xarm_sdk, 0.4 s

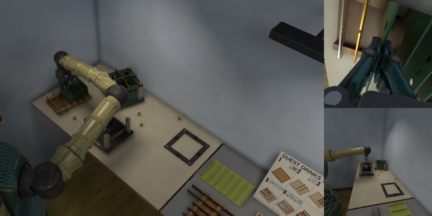R 840 -130 893, -4 4 -100, 67 -74 -6, 3. Base. Camera -675 -595 2332, 69 -7 -72, -2 -100 8
arm.set_servo_cartesian([839.5, -129.7, 892.7, -176.7, 0.2, 42.0])
arm.set_gripper_position(21)
base.move(0.0, 0.0, 0.0)

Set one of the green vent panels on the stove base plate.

arm.set_servo_cartesian([829.7, -139.4, 970.5, -176.8, 0.0, 38.0])
arm.set_gripper_position(0)
